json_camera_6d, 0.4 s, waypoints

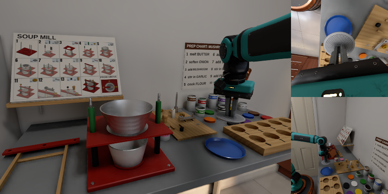R 308 57 566, 12 91 40, -75 -18 63, 7. Base. Camera 353, 1 -97 -26
{"arm": {"position": [0.308, 0.057, 0.566], "rotation": [-0.646, 0.377, -0.664, -0.753, -0.177, 0.633], "gripper": 0.007}, "base": [0.000, 0.000, 0.000]}

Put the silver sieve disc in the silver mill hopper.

{"arm": {"position": [0.264, -0.035, 0.531], "rotation": [-0.640, 0.377, -0.670, -0.759, -0.175, 0.627], "gripper": 0.000}, "base": [0.000, 0.000, 0.000]}
